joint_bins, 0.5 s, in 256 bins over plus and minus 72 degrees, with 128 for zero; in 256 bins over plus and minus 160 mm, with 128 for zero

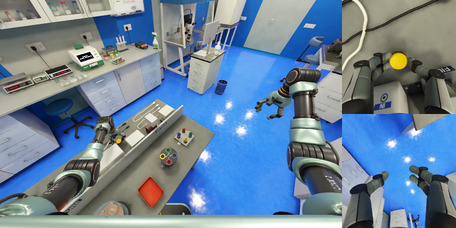R joints 44 39 72 32 -114 -41, 565 -527 332, 8 -2 -100, 88 46 6, 45, tips 0 -31 146, 12 30 147, -12 31 147. L joints 30 16 50 14 -81 105, 554 391 32, 0 0 -100, 43 -90 0, 30, tips 0 24 145, 12 -23 146, -12 -23 146. Torso joints 928. Base. Head 0 48. Camera 134 -1 808, 67 0 -75, 0 -100 0

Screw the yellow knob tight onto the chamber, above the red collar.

128 128 128 128 128 128 91 128 128 128 128 128 128 128 128 128 122 136 171 136 92 138 31 128 128 128 128 128 128 128 128 128 128 128 128 128 128 128
